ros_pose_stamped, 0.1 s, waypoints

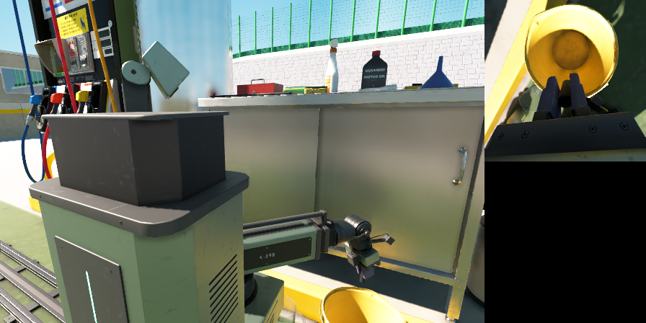R 394 -337 293, 21 -21 -95, -70 -71 0, 16. Base. Camera -429 -312 848, 86 47 -22, 48 -88 -2
pose: {position: {x: 0.3942, y: -0.3369, z: 0.2926}, orientation: {x: 0.915, y: -0.374, z: 0.140, w: 0.057}}
gripper: {position: 0.0164}
base: {forward: 0.0000, left: 0.0000, turn_left: 0.000}

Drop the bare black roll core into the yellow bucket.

pose: {position: {x: 0.3941, y: -0.3368, z: 0.2655}, orientation: {x: 0.914, y: -0.373, z: 0.147, w: 0.060}}
gripper: {position: 0.0130}
base: {forward: 0.0000, left: -0.0003, turn_left: 0.000}
